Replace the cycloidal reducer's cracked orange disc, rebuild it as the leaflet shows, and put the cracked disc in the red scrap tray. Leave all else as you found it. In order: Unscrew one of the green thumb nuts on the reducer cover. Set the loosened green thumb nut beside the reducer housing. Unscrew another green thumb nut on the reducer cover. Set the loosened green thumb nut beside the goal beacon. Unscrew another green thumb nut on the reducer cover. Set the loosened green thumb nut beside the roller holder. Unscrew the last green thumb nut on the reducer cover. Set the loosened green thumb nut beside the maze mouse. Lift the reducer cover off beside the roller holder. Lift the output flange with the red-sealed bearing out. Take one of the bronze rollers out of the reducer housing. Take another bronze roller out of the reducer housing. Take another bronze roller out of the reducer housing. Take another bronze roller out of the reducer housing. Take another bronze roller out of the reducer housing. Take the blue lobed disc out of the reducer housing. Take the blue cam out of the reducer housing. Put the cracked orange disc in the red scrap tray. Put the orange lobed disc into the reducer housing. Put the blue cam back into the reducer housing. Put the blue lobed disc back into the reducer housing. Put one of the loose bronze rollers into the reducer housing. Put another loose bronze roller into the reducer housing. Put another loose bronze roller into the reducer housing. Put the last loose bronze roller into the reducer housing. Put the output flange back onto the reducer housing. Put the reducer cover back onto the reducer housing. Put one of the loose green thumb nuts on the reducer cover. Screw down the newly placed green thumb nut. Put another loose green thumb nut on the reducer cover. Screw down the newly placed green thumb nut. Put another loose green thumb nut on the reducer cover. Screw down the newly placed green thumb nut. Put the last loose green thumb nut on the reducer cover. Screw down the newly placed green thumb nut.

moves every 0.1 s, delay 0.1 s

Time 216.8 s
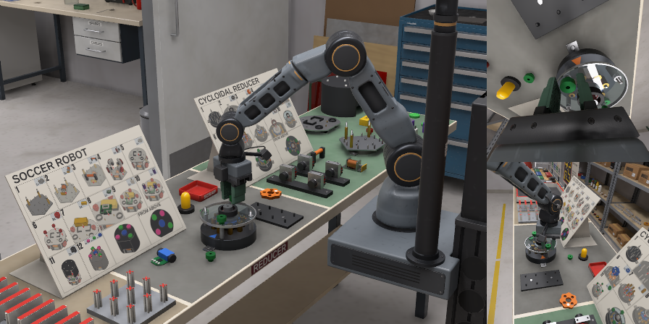C522 R490707694500600500560500420030e560609688

hold
hold
hold
hold
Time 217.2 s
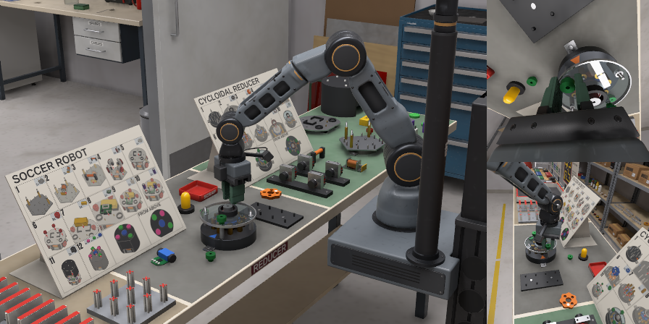C522 R490707694500600500557500418024e560609688

hold
R500500501500476500500
R500500501500451500500
R500500501500441500500
R500500501499440500500
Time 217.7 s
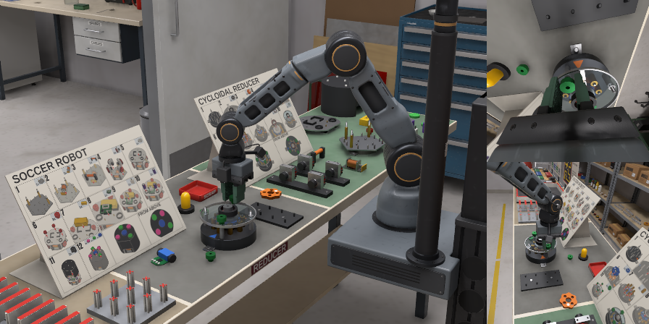C522 R490707694500600500588500452024e560609688

R500500501499440500500
R500500501499440500500
R499500501500441500500
R499500501500441500500
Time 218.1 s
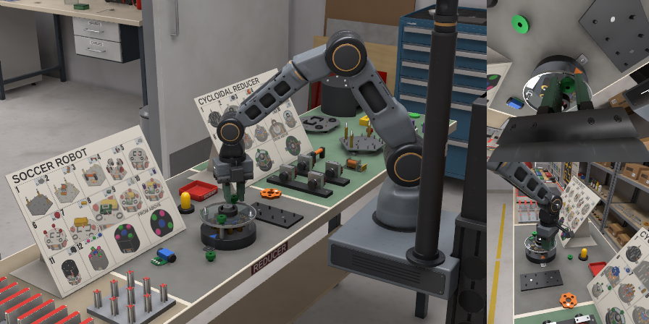C522 R491707694500600500592500538024e560609688

R499500501499440500500
R499500501499440500500
R499500501500440501500
R499499500500440501500
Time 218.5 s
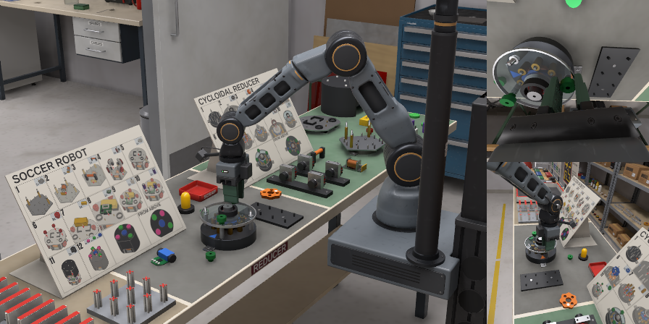C522 R491707694500600500529500596024e560609688

R499499500500440500500
R500499500500441500500
R500499500499440500500
R500500500499441500500
